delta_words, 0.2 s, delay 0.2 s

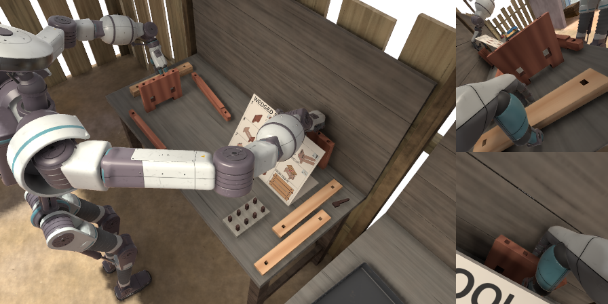R 363 1149 992, 15 98 11, 78 -18 60, 35, tips 21 20 153, 21 96 155, 9 54 93. L -380 1284 1527, 0 100 1, -58 0 81, 72, tips 21 -12 153, 30 -104 155, 6 -104 154. Base. Camera 1323, 0 79 61, 100 0 0

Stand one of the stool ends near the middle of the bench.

R left 3 down 11 away 4 tipnear 2 tipleft 2 close 17t500512500i501488500m500501500 L right 1 down 1 away 1 open 1t500500500i500500500m500500500 B500500500
